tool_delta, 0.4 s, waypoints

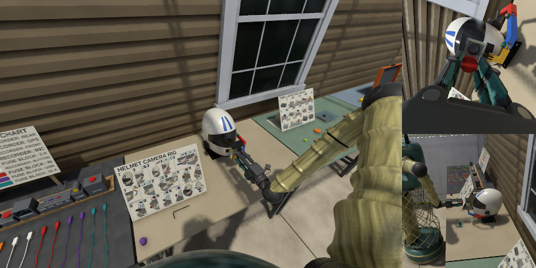R 216 647 575, -43 0 90, 0 100 0, 32. Base. Head -15 40. Camera 1685, 0 64 77, 100 0 0

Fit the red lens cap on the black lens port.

R507501504501500500490 B500500500
